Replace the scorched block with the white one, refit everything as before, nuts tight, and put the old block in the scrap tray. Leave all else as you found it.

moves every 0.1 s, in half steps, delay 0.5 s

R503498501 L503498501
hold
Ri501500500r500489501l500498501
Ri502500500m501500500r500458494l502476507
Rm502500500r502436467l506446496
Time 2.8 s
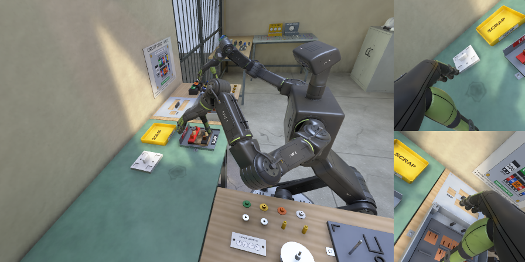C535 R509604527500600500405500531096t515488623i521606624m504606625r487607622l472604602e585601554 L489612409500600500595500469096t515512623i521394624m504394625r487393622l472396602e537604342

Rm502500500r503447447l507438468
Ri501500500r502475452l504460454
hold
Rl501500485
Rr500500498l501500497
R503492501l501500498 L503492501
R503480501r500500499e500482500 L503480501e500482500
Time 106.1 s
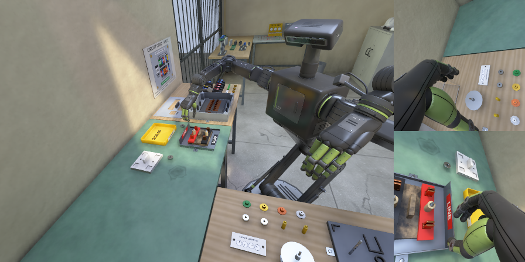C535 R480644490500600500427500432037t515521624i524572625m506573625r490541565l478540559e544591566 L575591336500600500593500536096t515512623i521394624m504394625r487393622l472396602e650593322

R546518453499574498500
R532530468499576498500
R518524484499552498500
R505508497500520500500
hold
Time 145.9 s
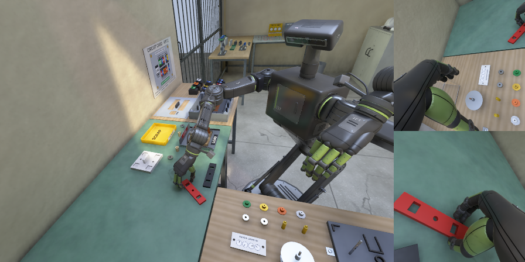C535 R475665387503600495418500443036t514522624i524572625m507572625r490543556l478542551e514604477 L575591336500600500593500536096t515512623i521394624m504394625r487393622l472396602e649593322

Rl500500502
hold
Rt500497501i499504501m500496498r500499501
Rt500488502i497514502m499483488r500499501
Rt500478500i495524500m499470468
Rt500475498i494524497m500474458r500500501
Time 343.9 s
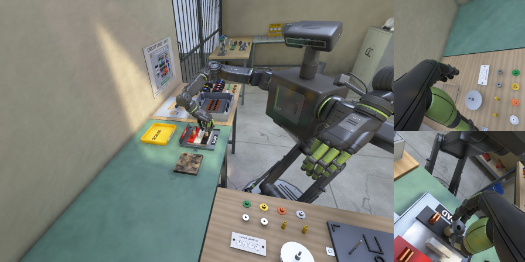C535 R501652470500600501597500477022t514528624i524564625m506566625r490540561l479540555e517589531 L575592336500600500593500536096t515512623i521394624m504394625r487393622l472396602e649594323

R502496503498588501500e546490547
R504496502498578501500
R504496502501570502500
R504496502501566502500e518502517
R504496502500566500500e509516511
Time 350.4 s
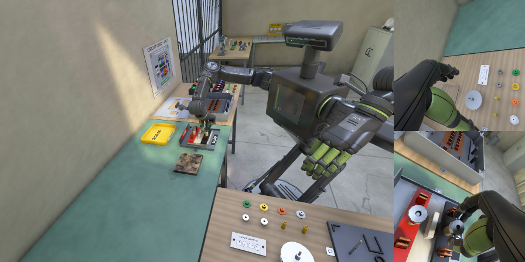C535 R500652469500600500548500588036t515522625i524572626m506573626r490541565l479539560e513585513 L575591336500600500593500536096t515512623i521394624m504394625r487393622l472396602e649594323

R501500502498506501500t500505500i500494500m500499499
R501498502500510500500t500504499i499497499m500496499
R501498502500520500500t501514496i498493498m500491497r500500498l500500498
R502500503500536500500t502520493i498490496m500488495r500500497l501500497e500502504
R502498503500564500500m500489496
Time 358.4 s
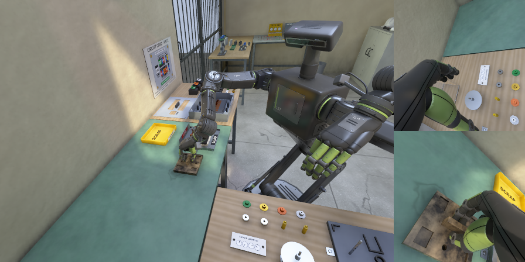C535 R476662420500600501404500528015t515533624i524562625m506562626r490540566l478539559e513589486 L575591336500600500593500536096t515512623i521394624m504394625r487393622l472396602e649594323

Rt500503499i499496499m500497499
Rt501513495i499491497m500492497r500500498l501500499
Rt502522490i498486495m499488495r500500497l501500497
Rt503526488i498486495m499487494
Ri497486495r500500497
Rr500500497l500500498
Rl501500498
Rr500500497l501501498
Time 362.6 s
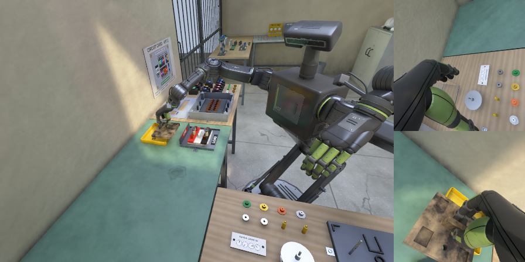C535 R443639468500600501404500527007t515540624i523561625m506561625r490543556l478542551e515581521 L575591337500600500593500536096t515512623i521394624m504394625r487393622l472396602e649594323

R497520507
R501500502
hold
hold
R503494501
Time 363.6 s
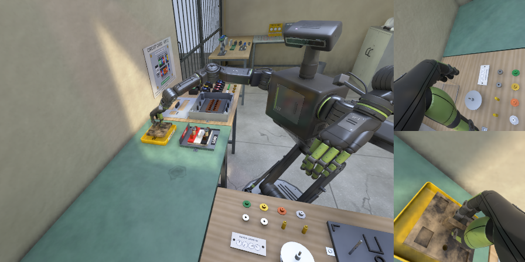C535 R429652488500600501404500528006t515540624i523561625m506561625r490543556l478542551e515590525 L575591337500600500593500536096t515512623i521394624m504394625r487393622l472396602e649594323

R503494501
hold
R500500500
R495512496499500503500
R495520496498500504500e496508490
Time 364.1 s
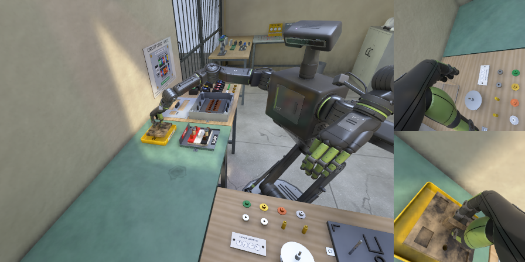C535 R429652488500600501404500528006t515540624i523561625m506561625r490543556l478542551e515590525 L575591337500600500593500536096t515512623i521394624m504394625r487393622l472396602e649594323

R499524498e499506494
R501516502499502503500
R504506502
hold
hold
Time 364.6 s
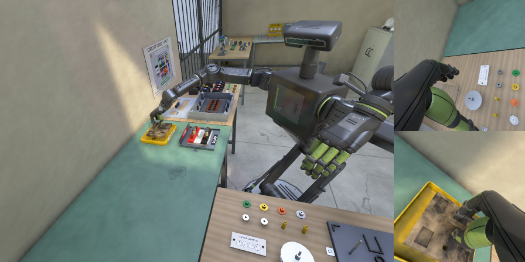C535 R428653487499600501404499528006t515540624i523561625m506561625r490543556l478542551e515591524 L575591337500600500593500536096t515512623i521394624m504394625r487393622l472396602e649594323

hold
R502494499
R502500499
R503504501
R501506502
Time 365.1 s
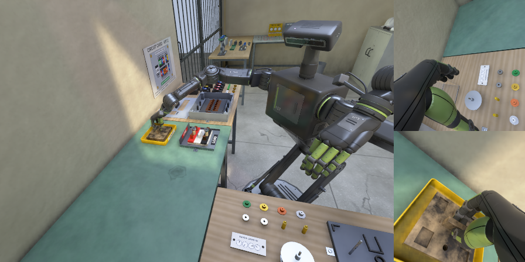C535 R428658487498600500404498529006t515540624i523561625m506561625r490543556l478542551e514593524 L575591337500600500593500536096t515512623i521394624m504394625r487393622l472396602e649594323

R501504502
R503504501
R504506502
R503494501
hold
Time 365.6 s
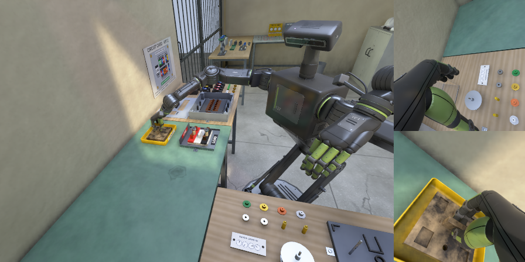C535 R428659487498600500404498529006t515540624i523561625m506561625r490543556l478542551e514593523 L575591337500600500593500536096t515512623i521394624m504394625r487393622l472396602e649594323

hold
hold
hold
hold
R504496502t502518492i499489496m500491496
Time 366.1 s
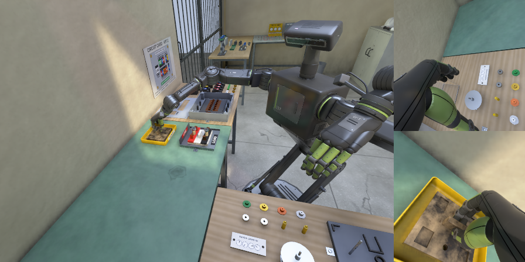C535 R428660487498600500404498529006t515540623i523561625m506561625r490543556l478542551e514594523 L575591337500600500593500536096t515512623i521394624m504394625r487393622l472396602e649594323

Rt500506498i500496499m500497499
R501494502t500499500i500501500m500501500
R501490502t500497500i499504500m500503500
R503476501t500496500i499506500m500505500
R503458501t500480500i500517500m500518500r500498504l500498504
R503434501t500477500i501517500m500518500r500499504l500499503
R506414501i501512500m500512500r500498507l501498506
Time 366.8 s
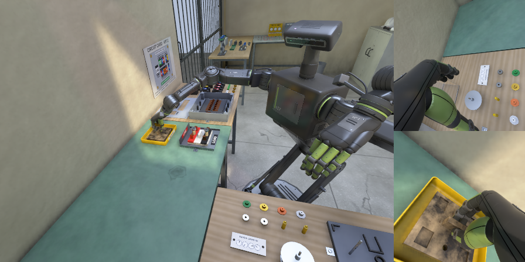C535 R428660487498600500404498529007t515539624i523561625m506561625r490543556l478542551e514594523 L575591337500600500593500536096t515512623i521394624m504394625r487393622l472396602e649594323

R518406498r500500504l500500503e513454513
R535408495t501497500r500500504l500500503e514454519
R556420491r500500502l500500502e524458535
R574436490r500500502e525466541
R584452488e528470542
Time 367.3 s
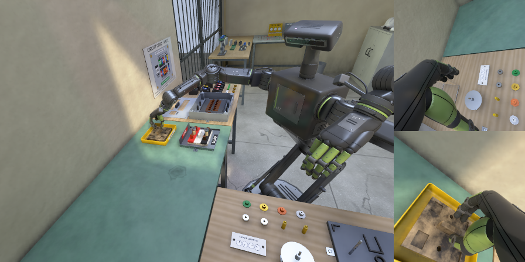C535 R428654487498600500404498529030t514527624i523572626m506573625r490542558l478541553e515590524 L575591337500600500593500536096t515512623i521394624m504394625r487393622l472396602e649594323

R584464488499500498500r500500502l501500501
R567476491r500499501
R547482492r500499501
R524492497l500499501
hold
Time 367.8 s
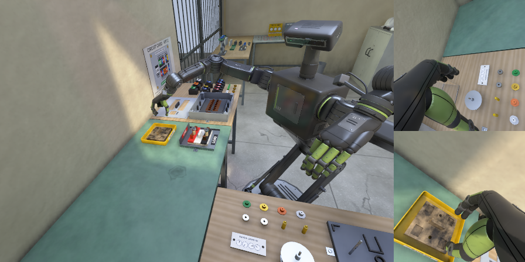C535 R440629485497600500404497529052t515513624i523580625m506580625r490541564l478540558e520579532 L575591337500600500593500536096t515512623i521394624m504394625r487393622l472396602e649594323

hold
hold
R503498501
hold
hold
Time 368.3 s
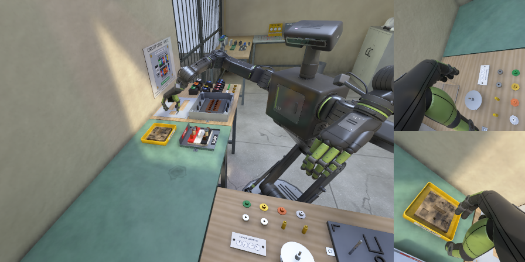C535 R455623482497600500404498529052t515513624i523580625m506580625r490540566l479540559e524575539 L575591337500600500593500536096t515512623i521394624m504394625r487393622l472396602e649594323

hold
hold
hold
hold
hold
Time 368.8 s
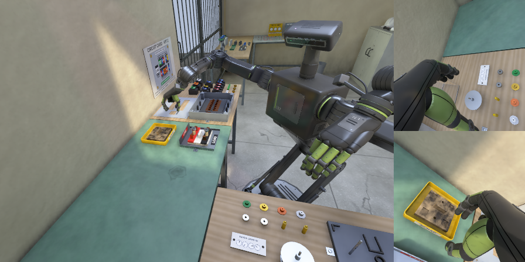C535 R455623482498600500404498529052t515513624i523580625m506580625r490540566l479539560e524575539 L575591337500600500593500536096t515512623i521394624m504394625r487393622l472396602e649594323

hold
hold
R501498502
hold
hold
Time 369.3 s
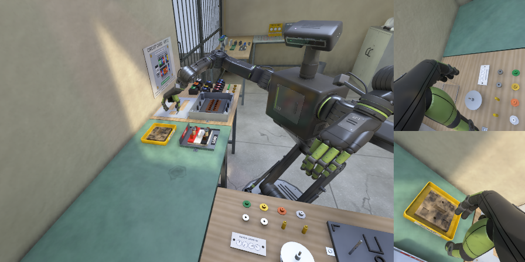C535 R455623482498600500404498529052t515513624i523580625m506580625r490540566l479539560e524575539 L575591337500600500593500536096t515512623i521394624m504394625r487393622l472396602e649594323

done
